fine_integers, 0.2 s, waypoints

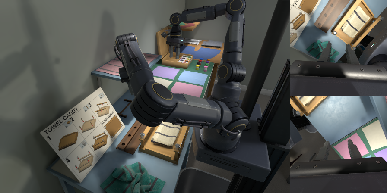R 409 -313 386, -5 6 -100, 86 -50 -8, 46. L 440 166 381, -8 -16 -98, -82 -56 16, 37. Base. Camera 125 781 794, 34 -77 -54, -91 -41 0
40852,-31292,38572,-26561,-15214,239,4638,44033,16618,38062,26253,-13753,30,3713,0,0,0

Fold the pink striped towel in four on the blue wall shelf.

42746,-32348,39605,-25957,-16730,224,4638,45235,12580,39306,25641,-15555,441,3713,2,5,0
